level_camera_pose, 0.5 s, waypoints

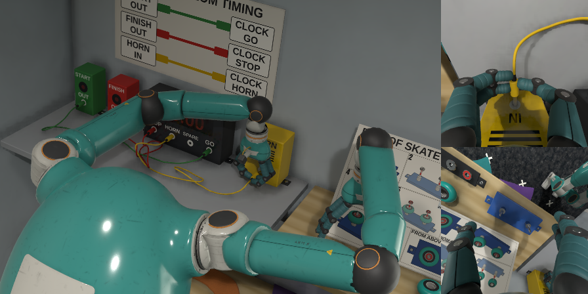R 378 906 1146, -1 100 0, -100 -1 -9, 126, tips 0 -75 146, 12 74 147, -12 74 147. L 175 1019 1488, 4 100 5, -82 0 58, 5, tips 0 12 128, 12 -10 129, -12 -11 131. Base. Camera 1051, 4 52 85, 100 -8 0
R594726536499600500400499491126t500500500i500500500m500500500 L544755622504600505418500558005t500500500i500500500m500500500 B500500500

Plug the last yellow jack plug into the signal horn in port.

R594726536499600500400499493126 L545755625504600506418500558000t500484490i500513493m500516491
